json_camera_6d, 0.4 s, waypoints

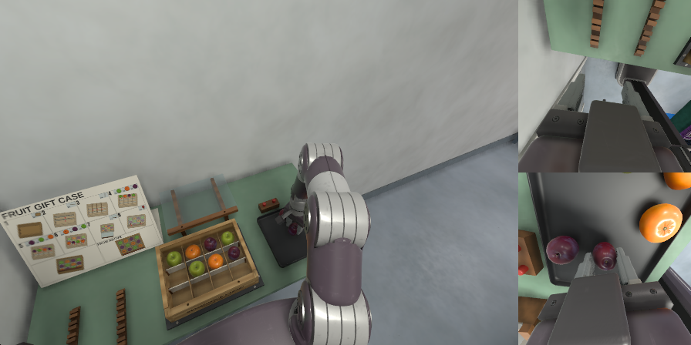R 144 221 948, 0 69 73, 72 50 -48, 43. L -494 471 539, 0 70 72, 92 -29 28, 70. Base. Camera 884, 0 -69 -72
{"right": {"position": [0.144, 0.221, 0.948], "rotation": [0.694, -0.524, 0.494, 0.720, 0.503, -0.478], "gripper": 0.043}, "left": {"position": [-0.494, 0.471, 0.539], "rotation": [-0.399, -0.659, 0.638, 0.917, -0.287, 0.277], "gripper": 0.070}, "base": [0.000, 0.000, 0.000]}

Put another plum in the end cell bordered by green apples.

{"right": {"position": [0.140, 0.182, 0.905], "rotation": [0.694, -0.524, 0.494, 0.720, 0.503, -0.478], "gripper": 0.041}, "left": {"position": [-0.494, 0.471, 0.539], "rotation": [-0.399, -0.659, 0.638, 0.917, -0.287, 0.277], "gripper": 0.070}, "base": [0.000, 0.000, 0.000]}
